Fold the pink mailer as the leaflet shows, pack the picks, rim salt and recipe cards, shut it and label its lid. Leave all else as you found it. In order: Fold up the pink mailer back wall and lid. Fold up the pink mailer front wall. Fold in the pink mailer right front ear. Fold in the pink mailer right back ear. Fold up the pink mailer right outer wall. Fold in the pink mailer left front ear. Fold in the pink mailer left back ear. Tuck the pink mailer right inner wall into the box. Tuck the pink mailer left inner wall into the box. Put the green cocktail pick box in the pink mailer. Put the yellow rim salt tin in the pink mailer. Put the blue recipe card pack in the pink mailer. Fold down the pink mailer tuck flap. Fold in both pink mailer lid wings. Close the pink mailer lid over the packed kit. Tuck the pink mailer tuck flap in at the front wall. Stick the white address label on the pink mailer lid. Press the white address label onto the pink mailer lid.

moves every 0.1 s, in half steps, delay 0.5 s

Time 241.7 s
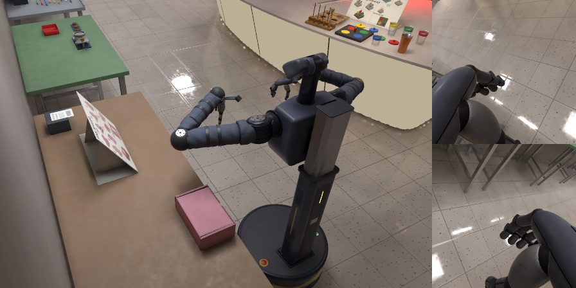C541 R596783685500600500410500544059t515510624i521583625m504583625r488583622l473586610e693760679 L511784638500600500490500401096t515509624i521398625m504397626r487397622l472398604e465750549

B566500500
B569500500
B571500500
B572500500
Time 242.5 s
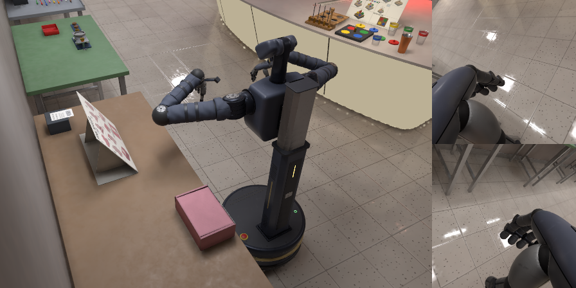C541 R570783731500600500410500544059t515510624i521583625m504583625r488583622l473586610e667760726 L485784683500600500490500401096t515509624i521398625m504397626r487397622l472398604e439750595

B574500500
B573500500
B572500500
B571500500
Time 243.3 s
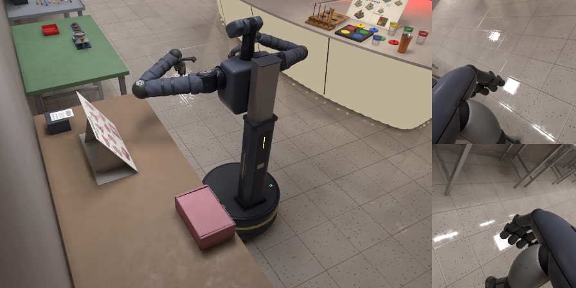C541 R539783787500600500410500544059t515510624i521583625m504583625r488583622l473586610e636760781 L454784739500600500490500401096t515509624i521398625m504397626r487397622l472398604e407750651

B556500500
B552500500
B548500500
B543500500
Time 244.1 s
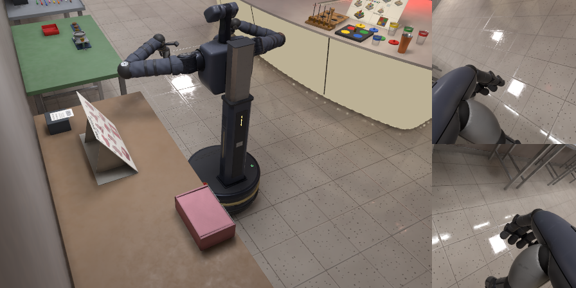C541 R513783833500600500410500544059t515510624i521583625m504583625r488583622l473586610e611760826 L428784786500600500490500401096t515509624i521398625m504397626r487397622l472398604e382750696

B517500500
B512500500
B507500500
B502500505
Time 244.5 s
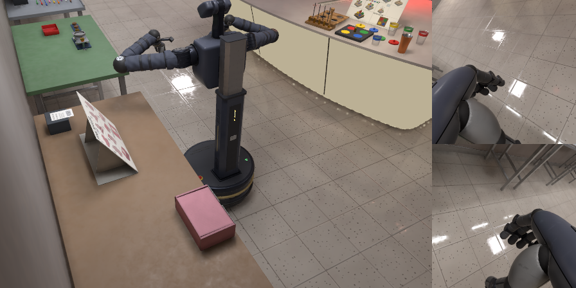C541 R505783847500600500410500544059t515510624i521583625m504583625r488583622l473586610e603760839 L420784800500600500490500401096t515509624i521398625m504397626r487397622l472398604e375750709

B500500519
R499500497500498500500 B499500538
R497500498 L498500496 B499500551
B500500552
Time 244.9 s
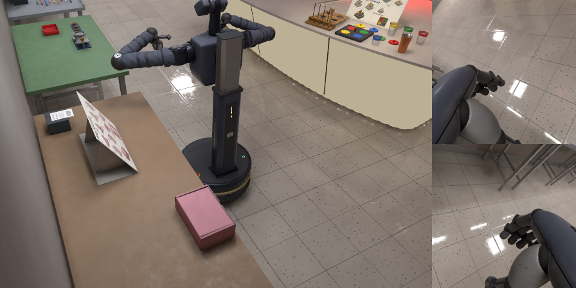C541 R502783853500600500410500544059t515510624i521583625m504583625r488583622l473586610e601760844 L417784806500600500490500401096t515509624i521398625m504397626r487397622l472398604e372750714

B500500542
B500500525
L503498502
R504500501
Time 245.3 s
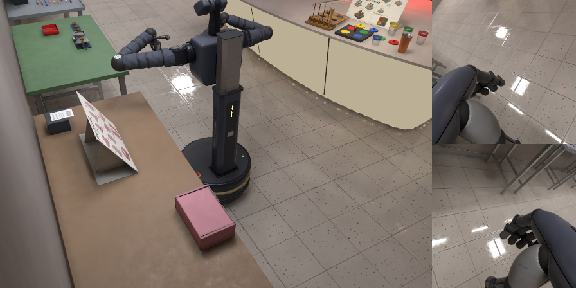C541 R494783852500600500407500537059t515510624i521583625m504583625r488583622l473586610e590760852 L412784798500600500497500400096t515509624i521398625m504397626r487397622l472398604e375750701

hold
hold
hold
E507498
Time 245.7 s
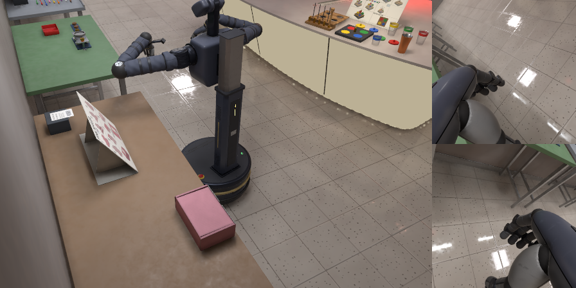C541 R481783849500600500404500527059t515510624i521583625m504583625r488583622l473586610e580760858 L406784787500600500508500400096t515509624i521398625m504397626r487397622l472398604e378749689

E526493
E556484
E589475
E618466
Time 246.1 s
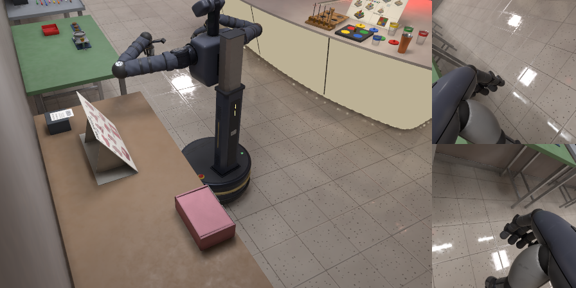C541 R482783850500600500404500527059t515510624i521583625m504583625r488583622l473586610e580760858 L406784788500600500508500400096t515509624i521398625m504397626r487397622l472398604e378749690

E639460
E650457
E649458
E638461
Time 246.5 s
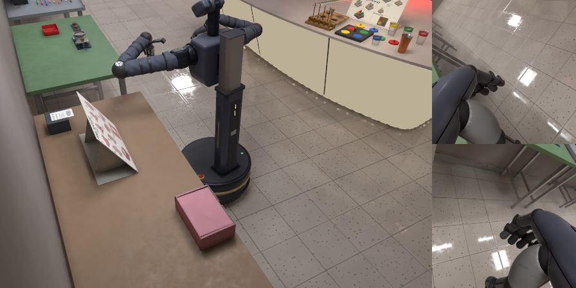C541 R482783850500600500404500527059t515510624i521583625m504583625r488583622l473586610e580760858 L406784788500600500508500400096t515509624i521398625m504397626r487397622l472398604e378749690

E616467
E586475
E551485
hold
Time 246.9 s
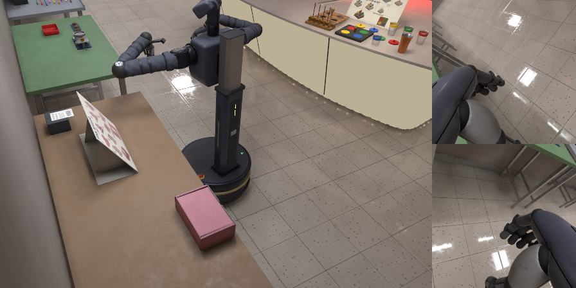C541 R482783850500600500404500527059t515510624i521583625m504583625r488583622l473586610e580760858 L406784788500600500508500400096t515509624i521398625m504397626r487397622l472398604e378749690

hold
hold
hold
hold
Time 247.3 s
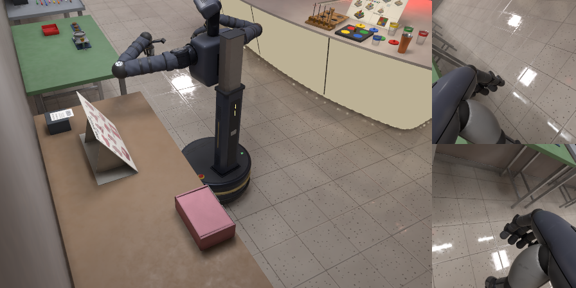C541 R482783850500600500404500527059t515510624i521583625m504583625r488583622l473586610e580760858 L406784788500600500508500400096t515509624i521398625m504397626r487397622l472398604e378749690

hold
hold
Li500499500m501500500r500502500
Lt500501500i501498500m501499500r500519499l500508504
Lt500503499i502497499m502497499r501550485l503535504
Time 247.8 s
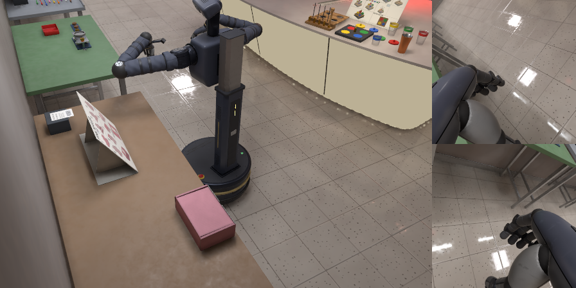C541 R482783850500600500404500527059t515510624i521583625m504583625r488583622l473586610e580760858 L406784788500600500508500400096t515509624i521398625m504397626r487397622l472398604e378749690

Lt500503499r502557460l507559485
Lm502497499r503540447l506552459
Lr502515464l504527455
Lm501499501l501505473
Lr500500498
Lr500500498l501500498
Rt500502500i500498500m500499500r500498500 Lt500496501i500503501m500502500r500499496l500499496
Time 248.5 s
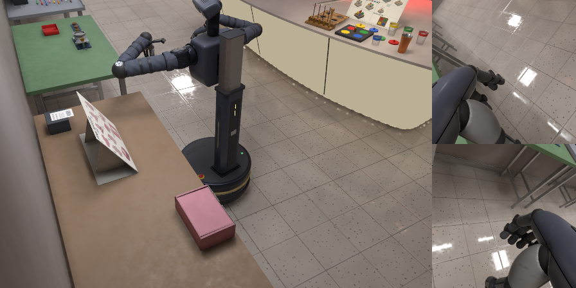C541 R482783850500600500404500527059t515510624i521583625m504583625r488583622l473586610e580760858 L406784788500600500508500400096t515511623i523395624m506395625r489454595l476448600e378749690

Rt500511500i500490500m500490500r500490500l500491500 L472504489502490505500t500485501i500513501m500510499
Rt500512500i500488500m500488500r500488500l500489500 L435512475508478512500t500484501i500514501m500512500
Rt500512500i500488500m500488500r500488500l500490499 L413516464511472517500t500487500i500511500m500512500
Rt500510500i500488500m500488500r500488500l500490500 L410516461510470519500t499488500i500510500m500512500
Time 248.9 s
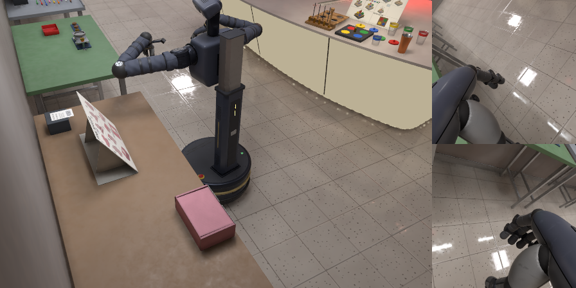C541 R482783850500600500404500527059t515510624i521583625m504583625r488583622l473586610e580760858 L406784788500600500508500400096t515512623i523395624m507393626r490460569l479462563e378749690

Rt500509500i500488500m500488500r500488500l500489500 L411516463510468519500t499487500i500511500m500512500
Rt500510500i500492500m500490500r500495500l500488500 L410518465510468519500t500492500i500511500m500512500
Rt500509500i500494500m500495500r500495500l500494500 L412516462510470519500t500495500i500504500m500511500
Rt500503500m500497500l500496500 L414514456510470519500t500497500i500505500m500505500
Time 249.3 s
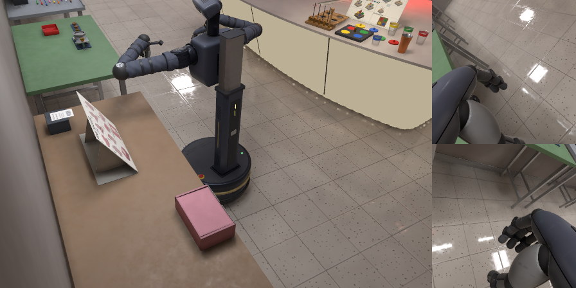C541 R482783850500600500404500527036t515521624i521572625m504572625r488572622l473575609e580760858 L394786783492600504521506402074t516496624i523409626m507405625r490460566l479461560e382748680

Rm500499500 L422512446512468520500t500501500i500501500m499500500
Rt500504499i500496499m500498500 L433508435512468520500t500495499i500505499m500501499r500500499l500500499
Rt500501500i500499500m501500500 L439506425510470519500t500501500i500501500m500501500r499500500l501500500
Rt500502500m500501500 L440504423510470519500t500495500i500503500m500504500r500500499l500500499
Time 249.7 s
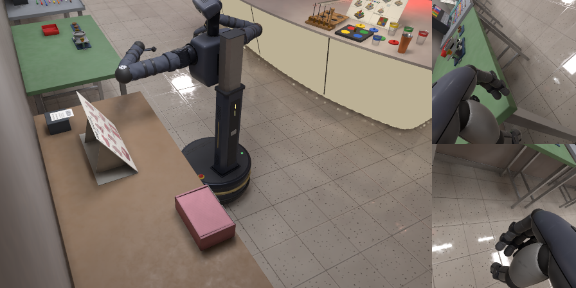C541 R482783850500600500404500527013t515532624i521560626m504560625r488562622l472563609e580760858 L374789775477597508541517410050t515485624i523421626m507420625r490460566l479461560e388745669

Ri500502500m500501500 L439504425511468517500t500501500i500499500m500501500r500500501l500500501e535484466
Ri500501500 L439506425511468517500
L442504422510468519500
L448504418510468519500
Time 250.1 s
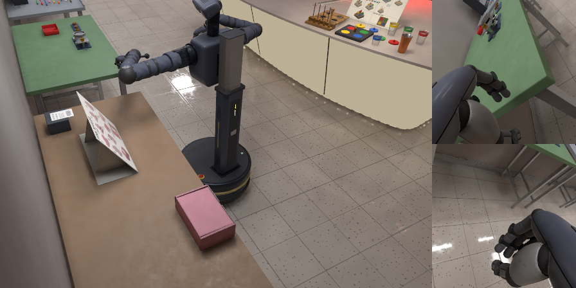C541 R482783850500600500404500527008t515535624i521557625m504558625r488559622l472561609e580760858 L360791764464593509556529422045t515483624i523424625m506422625r490460566l479461559e393741662

L456502414510468519500
L461500412510468519500
L464500409510468519500l500500499
L465500407510468519500
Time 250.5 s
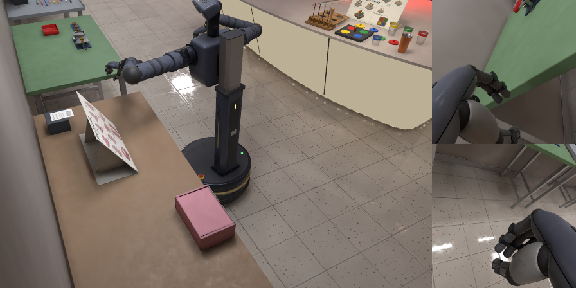C541 R482783850500600500404500527008t515535624i521558625m504559625r488559622l472561609e580760858 L345792745449586505568544442045t515483624i523423625m506423625r490460566l478461560e403736652

L465500407510470519500
L464502409510470519500e516508487
L471502409511468517500e513508488
L477504405511468517500
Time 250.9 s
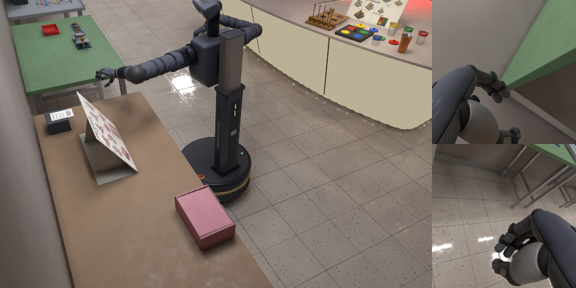C541 R482783850500600500404500527008t515535624i521558625m504559625r488559622l472561609e580760858 L336792725437578498573558463045t515483624i523423625m506423625r490460567l478461560e409733648

L482506403510468519500
L484504404510468519500
L484504404509468516500
L484504402509468516500
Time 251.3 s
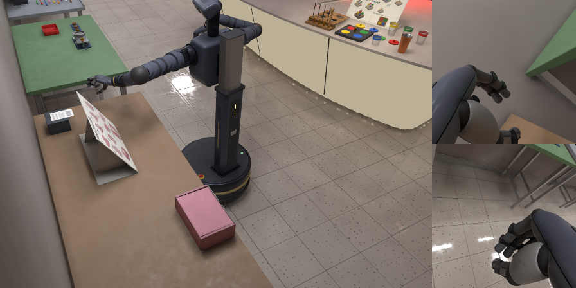C541 R482783850500600500404500527008t515535624i521558625m504559625r488559622l472561609e580760858 L328792705429569488570570485045t515483624i523423625m506423625r490460567l478461559e412733646

L485506406511470517500
L485510411509472516500
L484520431506478513500
L483534461
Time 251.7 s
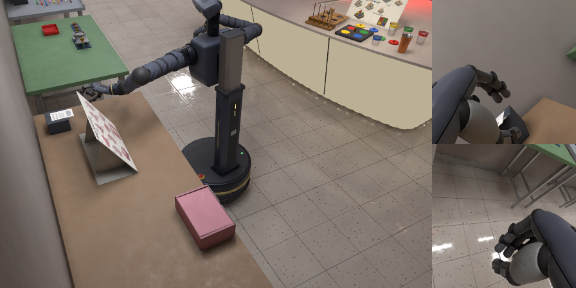C541 R482783850500600500404500527008t515535624i521558625m504559625r488559622l472561609e580760858 L324792683424561476561579506045t515483624i523423625m506423625r490460567l478461559e414734645

L488530487501496503500
L497514497500498500500
hold
hold
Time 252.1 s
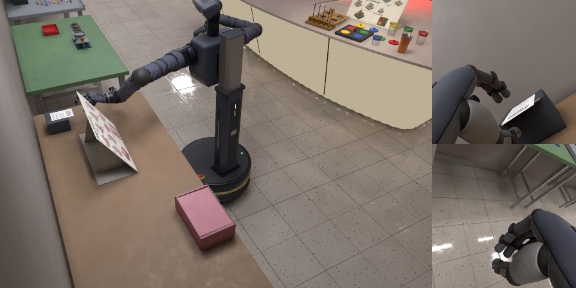C541 R482783850500600500404500527008t515535624i521558625m504559625r488559622l472561609e580760858 L322794665423554465550584521045t515483624i523423625m506423625r490460567l478461559e413735645

L487500499
L473500498
L471500497
L474500494500498500500
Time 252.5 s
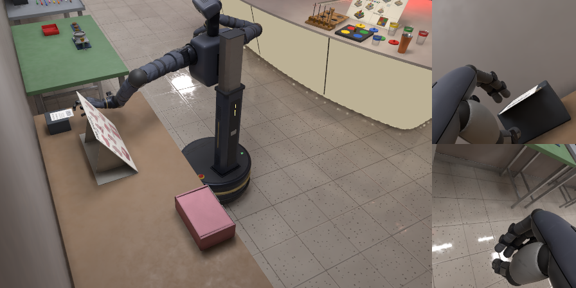C541 R482783850500600500404500527008t515535624i521558625m504559625r488559622l472561609e580760858 L320799662424553463547585523045t515483624i523423625m506423625r490460567l478461559e409737647

L479498494
L483498494
L485500494
L486500492
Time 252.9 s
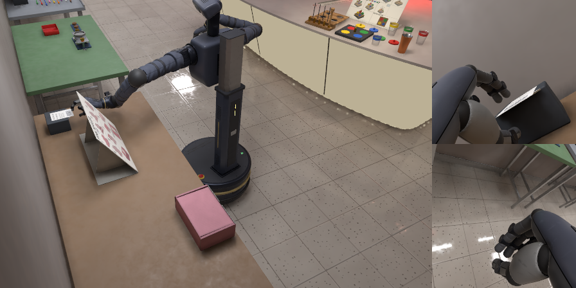C541 R482783850500600500404500527008t515535624i521558625m504559625r488559622l472561609e580760858 L315799662424553463548585523045t515483624i523423625m506423625r490460567l478461559e408738648

L491500495
hold
hold
Lt500496500i500504500m500504500
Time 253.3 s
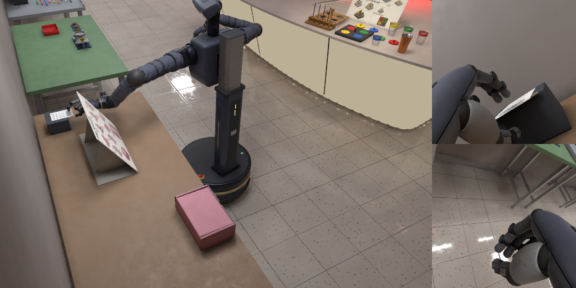C541 R482783850500600500404500527008t515535624i521558625m504559625r488559622l472561609e580760858 L311798660424553462547585524045t515483624i523423625m506423625r490460567l478461559e406739649

hold
Lt500496500i500504500m500504500
Lt500496500i500504500m500504500
Li500504500m500504500
Lt500497500i500504500m500504500
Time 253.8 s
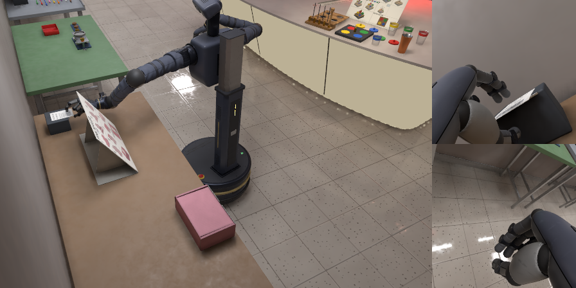C541 R482783850500600500404500527008t515535624i521558625m504559625r488559622l472561609e580760858 L310799659424553463547585524044t515483624i523424625m506424625r490460567l478461559e406739650

Lt500497500i500504500m500504500
Lt500497500i501504500m500504500
Lt500497500i500504500m500504500
Lt500496500i500504500m500504500
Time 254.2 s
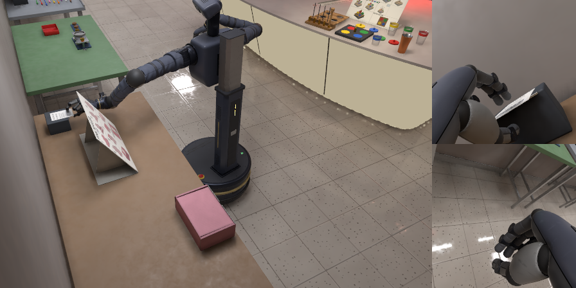C541 R482783850500600500404500527008t515535624i521558625m504559625r488559622l472561609e580760858 L310799659424553462547585524033t515478624i523430625m506430625r490460567l478461559e406739650

Li500504500m500504500
Lt500496500i500504500m500504500
Lt500496500i500505500m500504500
Lt500496500i500505500m500504500
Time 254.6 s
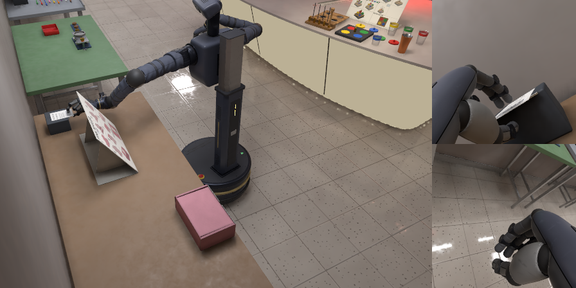C541 R482783850500600500404500527008t515535624i521558625m504559625r488559622l472561609e580760858 L310799659424553462547585524025t515474624i524434625m506434625r490460567l478461559e406739650

Lt500496500i500505500m500504500
Lt500496500i500505500m500504500
Lt500496500m500504500
Lt500496500i500500499m500505500
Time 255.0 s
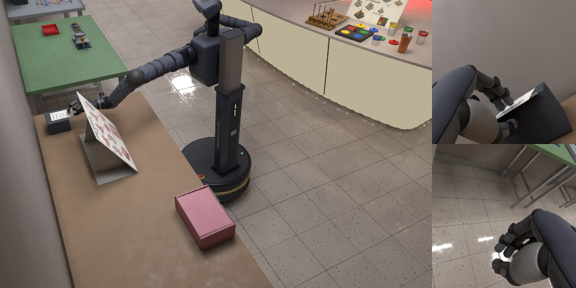C541 R482783850500600500404500527008t515535624i521558625m504559625r488559622l472561609e580760858 L310799659424553462547585524016t515470624i524439625m506439625r490460567l478461559e406739650

Lt500496500i500499499m500499500
Lt500496500m500499499
Lt500496500m500499499
Lt500496500i500499501
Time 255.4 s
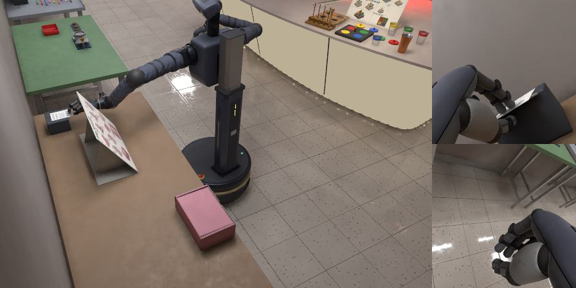C541 R482783850500600500404500527008t515535624i521558625m504559625r488559622l472561609e580760858 L310798659424553462547585524007t515465624i524444626m506443625r490460567l478461559e406739650

Lt499500500i500499500
Lt500495498i499503499m500503499r500500499
Lt501490496i499506498m499506498r500500497l501500497
Lt501487495i499506498m499507497
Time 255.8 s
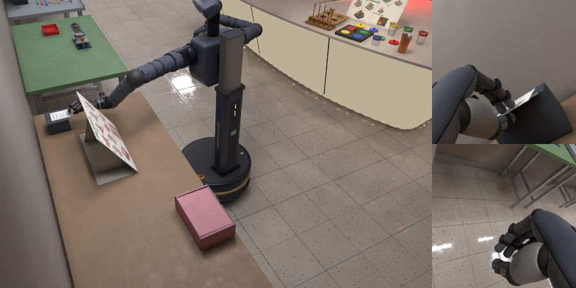C541 R482783850500600500404500527008t515535624i521558625m504559625r488559622l472561609e580760858 L310799659424553462547585524004t515461624i524443625m506443625r490460567l478461559e406739650

Lr500500497
Li499506498m500508496r500500497l501499498
Lt501491497r500500497l501499498
Lr500500497l501499498
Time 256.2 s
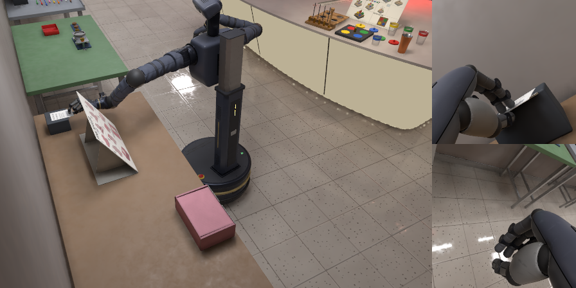C541 R482783850500600500404500527008t515535624i521558625m504559625r488559622l472561609e580760858 L310798659424553462547585524001t515459624i524443625m506443625r490460565l478461559e406739650

Lr500500497l500500498
Ll500500498
Lr500499497l500500498
hold
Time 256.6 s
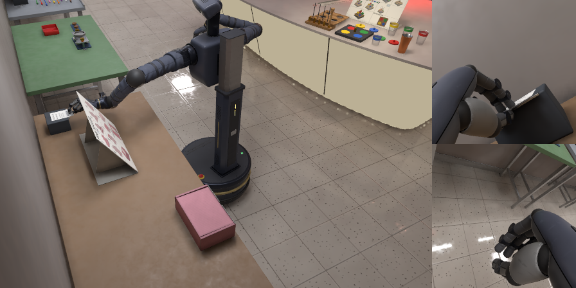C541 R482783850500600500404500527008t515535624i521558625m504559625r488559622l472561609e580760858 L310798659424553462547585523000t515457623i524444625m506443625r490460562l479460555e406739650

hold
Lr499499499l500499499
hold
hold
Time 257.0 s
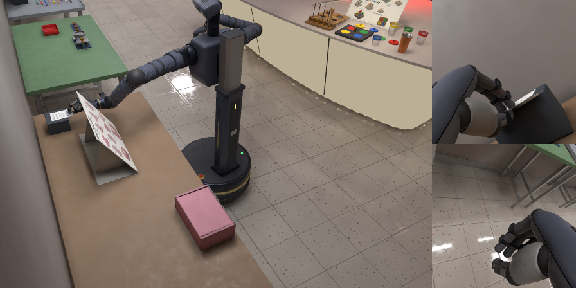C541 R482783850500600500404500527008t515535624i521558625m504559625r488559622l472561609e580760858 L310798659424552462547585523000t515457623i524444625m507443625r490460559l479460553e406739650

Lr500499499l500499499
hold
L500502500
L500496500
L501490503
L503484503
L507476505
L509466505
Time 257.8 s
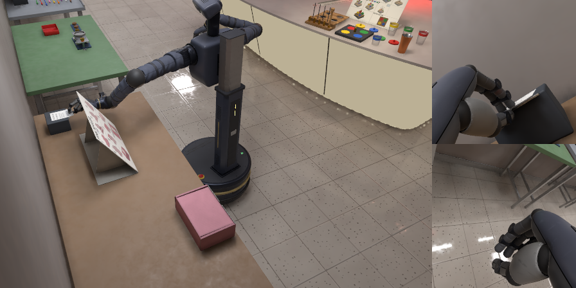C541 R482783850500600500404500527008t515535624i521558625m504559625r488559622l472561609e580760858 L310798659424552462547585523000t515457623i524444625m507443625r490458556l478458551e406739650

L509462504
L509460504
L507458503
L504448501e531490482
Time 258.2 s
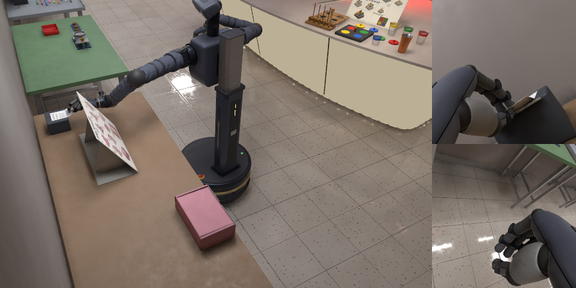C541 R481783850500600500404500527008t515535624i521558625m504559625r488559622l472561609e580760858 L311795660424553462548585524000t515456623i524445625m507445624r490458556l478458551e408738648

L502440501e533492481
L500434500
L499432497
L496430499
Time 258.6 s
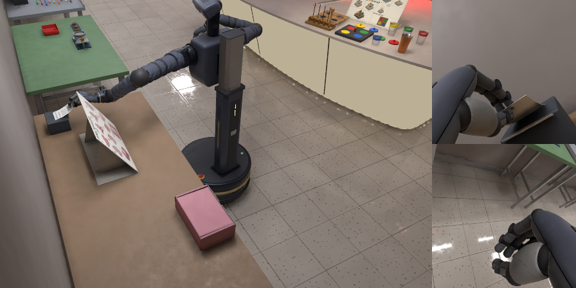C541 R482783850500600500404500527008t515535624i521558625m504559625r488559622l472561609e580760858 L312787661424553462548585524000t515457623i524445625m507446624r490458556l478458551e412736646

L496434499
L498460499
L501486498
hold
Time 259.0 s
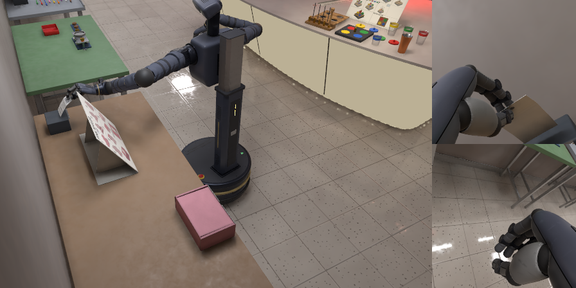C541 R482783850500600500404500527008t515535624i521558625m504559625r488559622l472561609e580760858 L313773661424553462548585524000t515457623i524445625m507446624r490458556l478458551e420733641

Lt502491497i498506498m499505498r500499500
hold
hold
L510500540500512500500
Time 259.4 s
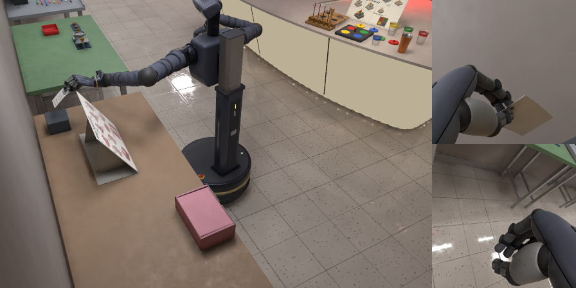C541 R482783850500600500404500527008t515535624i521558625m504559625r488559622l472561609e580760858 L312763660424553462548585524000t515457623i524445625m507446624r490458556l478458551e423732640

L518500582500522500500
L525500597500526500500
L524500597500528500500
L523500597500528500500
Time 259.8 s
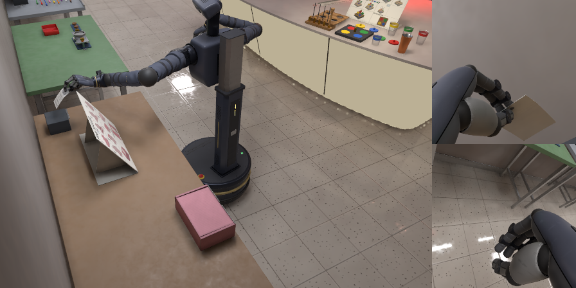C541 R482783850500600500404500527008t515535624i521558625m504559625r488559622l472561609e580760858 L312763660424553462547585524000t515457623i523445625m506446624r490457556l478458551e423732640

L521500596500526500500
L521500594500526500500
L523500595500528500500
L526500594500528500500
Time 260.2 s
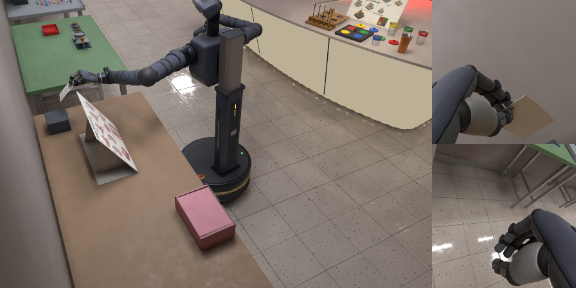C541 R482783850500600500404500527008t515535624i521558625m504559625r488559622l472561609e580760858 L316764680418553477551585515000t515457623i523445625m506446624r490457556l478458551e422732640

L528500594500526500500
L528500594500526500500
L528500594500526500500
L528500594500526500500
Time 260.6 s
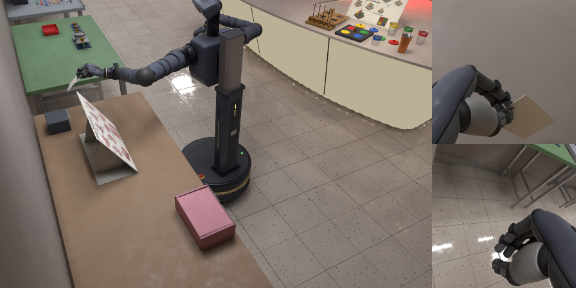C541 R482783850500600500404500527008t515535624i521558625m504559625r488559622l472561609e580760858 L321764701415553493553585504000t515457623i523445625m506446624r490457556l478458551e418733642

L526500594500526500500
L529500593502526501500
L530500593503526499500
L534500590501526498500
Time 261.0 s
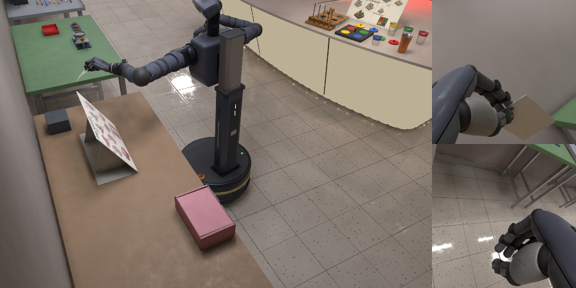C541 R482783850500600500404500527008t515535624i521558625m504559625r488559622l472561609e580760858 L327764722416553510553585493000t515457623i523445625m506446624r490457556l478458551e412735646

L538498590500524500500
L543498589499524502500t501491496m500505498
L543500589500524500500
L543500588500524500500
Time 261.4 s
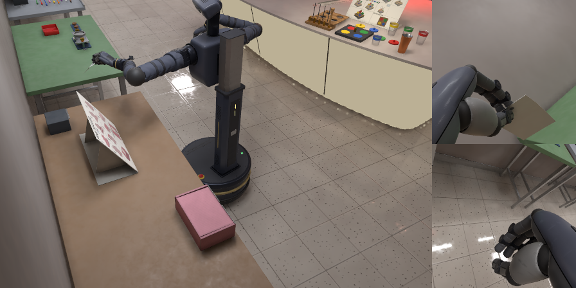C541 R482783850500600500404500527008t515535624i521558625m504559625r488559622l472561609e580760858 L333764743419553526551585484000t515457623i523445625m506446624r490457556l478458551e404738651

L543500588500524500500
L543500588500524500500
L544500586500524500500
L553500580500524500500
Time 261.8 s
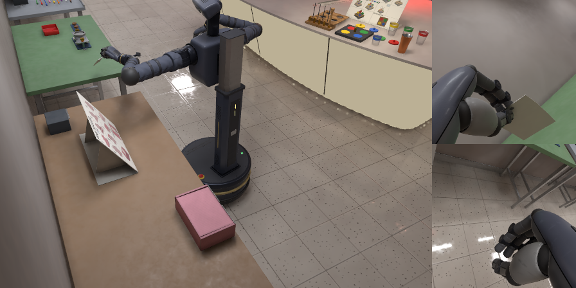C541 R482783850500600500404500527008t515535624i521558625m504559625r488559622l472561609e580760858 L342764764425553540547585475000t515457623i523445625m506446624r490457556l478458551e395742659

L562500573500526500500
L574500565502526501500
L578500558502524501500e479512543
L582498553500524500500e481508544
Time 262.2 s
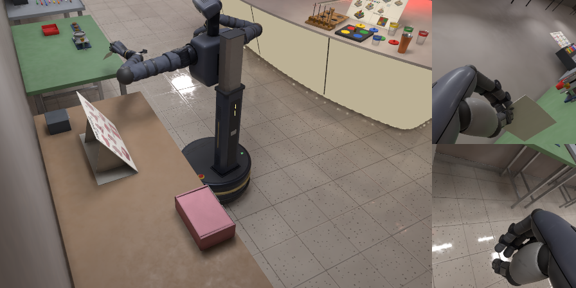C541 R482783850500600500404500527008t515535624i521558625m504559625r488559622l472561609e580760858 L352764783433553552542585467000t515457623i523446625m506446624r490457556l478458551e387746670

L582498553500524500500e481508548
L584500554501524498500
L582500553500522500500
L582500553500522500500
